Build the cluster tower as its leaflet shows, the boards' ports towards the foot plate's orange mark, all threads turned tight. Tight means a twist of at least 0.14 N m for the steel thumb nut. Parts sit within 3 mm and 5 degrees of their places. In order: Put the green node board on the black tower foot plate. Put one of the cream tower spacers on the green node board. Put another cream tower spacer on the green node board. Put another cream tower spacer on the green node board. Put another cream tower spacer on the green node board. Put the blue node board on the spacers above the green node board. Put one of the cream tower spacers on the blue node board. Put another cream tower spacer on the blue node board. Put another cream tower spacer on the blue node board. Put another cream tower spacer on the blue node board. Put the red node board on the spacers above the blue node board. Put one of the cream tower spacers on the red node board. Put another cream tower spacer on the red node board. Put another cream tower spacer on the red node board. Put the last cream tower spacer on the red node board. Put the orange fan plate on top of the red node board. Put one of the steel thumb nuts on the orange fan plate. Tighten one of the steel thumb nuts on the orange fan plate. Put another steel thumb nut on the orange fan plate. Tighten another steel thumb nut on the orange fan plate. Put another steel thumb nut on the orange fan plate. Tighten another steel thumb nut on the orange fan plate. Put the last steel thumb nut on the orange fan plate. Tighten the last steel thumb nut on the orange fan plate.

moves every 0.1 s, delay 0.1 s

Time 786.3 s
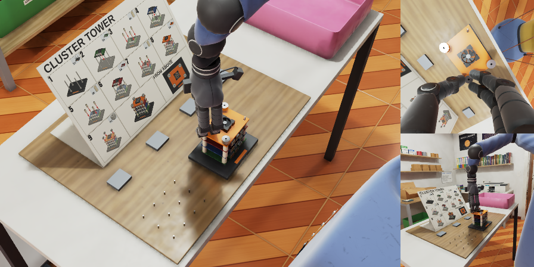C552 R506733445499600502508502400006t500485677i515513678m485513678e593606494

R502500498500550499500i500499500e500509505
R502501498500551500500
R501500498500550500500e501510506
R501500498500550500500t500503500m500496499
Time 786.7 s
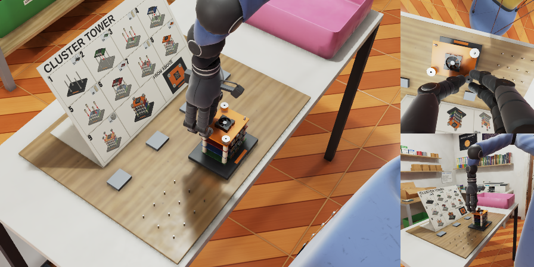C552 R506733445501600502439502420005t500485677i515513679m485513678e593609496

R501501497500550499500e499510506
R501501497499550500500t500503499i500499499
R501501497500547500500e502509506
R501500497500542500500
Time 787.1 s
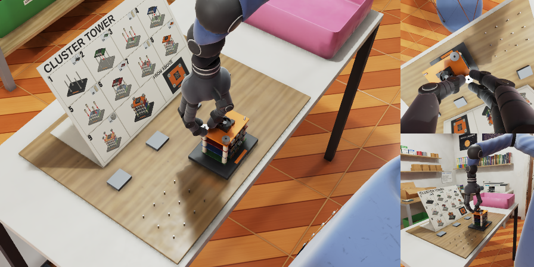C552 R507733445501600501401501487005t500486677i515514678m485513678e593612498

R500498497500526499500
R500495498500504500500i500498500
R500493499500482500500e504495498
R500495499500465500500e503492496
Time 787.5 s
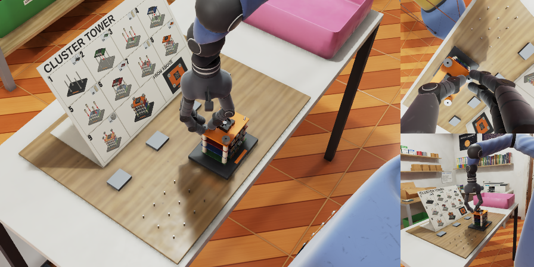C552 R507732445501600501401501490001t500488676i515512678m485510678e594612498

R499498499500455500500t500499500m500501500e501493497
R499499500500452500500i500501500m500502500
R499499500500451500500e501494497
R499499500500451500500t500499500
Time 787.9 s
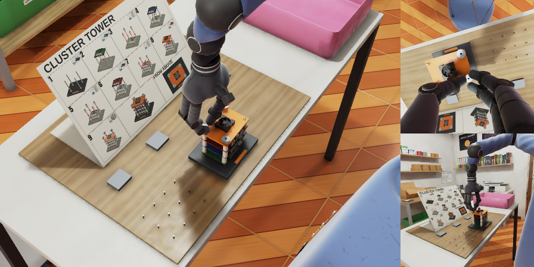C552 R507731445501600501437501423003t500487676i515513678m485512678e594608496

R499498499501451500500
R499499499501451500500e502494497
R498499499500450500500
R498499499500450500500e503494497
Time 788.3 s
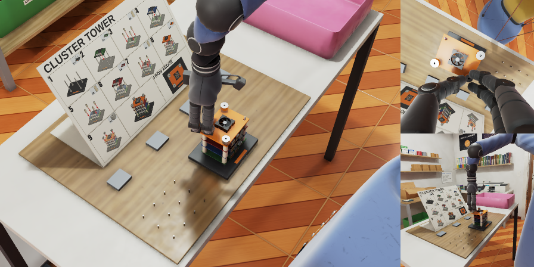C552 R506731445500600502496502400004t500486676i515513678m485512678e594605494

R498499498500451501500
R499499498500451501500e503494497
R499499498500451500500
R499498498501451500500
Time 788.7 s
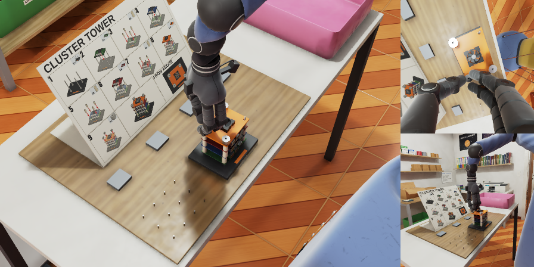C552 R506731445499600501564501423004t500486676i515513678m485512678e594602492

R499499497500451500500e502495497
R499499497500451500500
R499499497500451501500e502494496
R499499497500451501500
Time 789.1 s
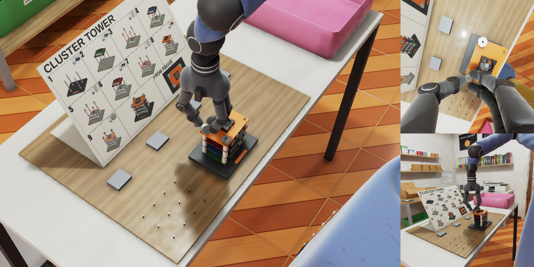C552 R505731445498600500600502495004t500486676i515513678m485512678e594599490

R500499498500451500500
R500499498500451500500e501495496
R500499497500451501500
R501498497500451501500e502493495
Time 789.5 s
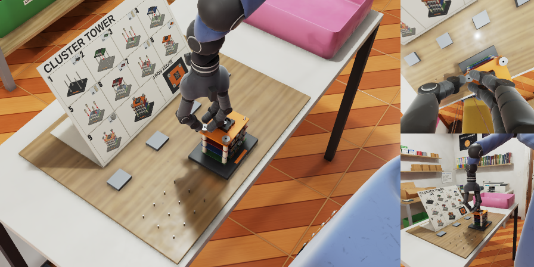C552 R505732444499600499583501556004t500486676i515513678m485512678e594596488

R501498498500451500500
R501498498501451500500
R501500498500451500500e500494495
R501499499500451500500
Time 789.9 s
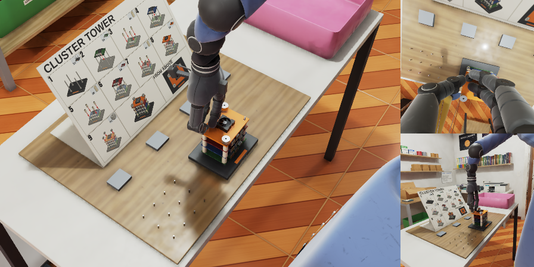C552 R506732444500600499525501597004t500486676i515513678m485512678e594593485

R501499499500451501500e500492494
R501500499500452501500
R501502499500458500500
R500504499500474500500
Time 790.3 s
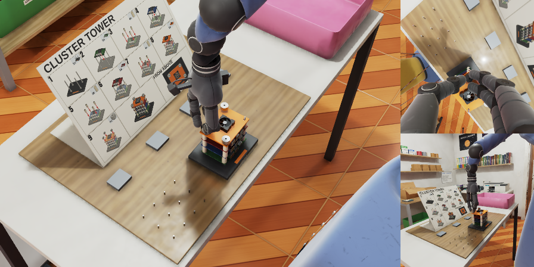C552 R506732444501600499457502590004t500486676i515513678m485512678e593590482

R500504499500489500500
Rm500501501
R500502498
Rt500500501
